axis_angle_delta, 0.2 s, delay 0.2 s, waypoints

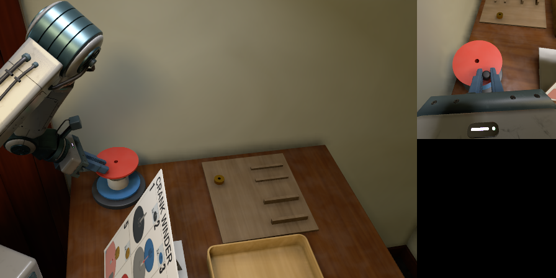R 499 -47 129, 52 -48 -70, -68 -74 1, 15. Base. Camera -154 -577 924, 71 26 -65, 37 -93 3

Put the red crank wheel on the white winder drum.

position: 0.0 0.2 -0.8; rotation: 0.47 0.19 -0.86 1.2; gripper: 0.0
